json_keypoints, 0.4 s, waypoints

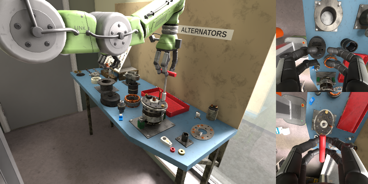R 531 -96 297, 0 0 -100, 97 23 0, 10, tips 18 -11 146, 18 15 145, -18 13 146, -18 -13 145. L 486 336 194, 0 -1 -100, 100 0 0, 22, tips 18 19 131, 18 -19 130, -18 -18 130, -18 18 130. Base. Camera 68 -541 500, 54 72 -43, 81 -58 4
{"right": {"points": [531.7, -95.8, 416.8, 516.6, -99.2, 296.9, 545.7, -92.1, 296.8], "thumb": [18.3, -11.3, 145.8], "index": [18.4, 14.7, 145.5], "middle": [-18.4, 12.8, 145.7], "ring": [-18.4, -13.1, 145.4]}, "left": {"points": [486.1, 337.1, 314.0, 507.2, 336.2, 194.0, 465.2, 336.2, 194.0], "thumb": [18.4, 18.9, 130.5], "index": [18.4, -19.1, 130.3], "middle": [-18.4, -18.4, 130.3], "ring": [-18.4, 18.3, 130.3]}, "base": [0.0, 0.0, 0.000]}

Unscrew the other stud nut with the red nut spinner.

{"right": {"points": [530.1, -100.3, 399.2, 520.4, -100.4, 279.1, 540.3, -99.7, 279.2], "thumb": [17.9, 18.9, 128.4], "index": [18.4, -27.3, 117.6], "middle": [-18.4, -30.0, 115.4], "ring": [-18.4, 27.7, 117.2]}, "left": {"points": [487.0, 336.5, 313.6, 507.3, 336.8, 193.5, 465.5, 337.0, 193.7], "thumb": [18.4, 18.9, 130.4], "index": [18.4, -19.4, 130.5], "middle": [-18.4, -17.8, 130.4], "ring": [-18.4, 17.7, 130.4]}, "base": [0.5, 0.1, 0.000]}
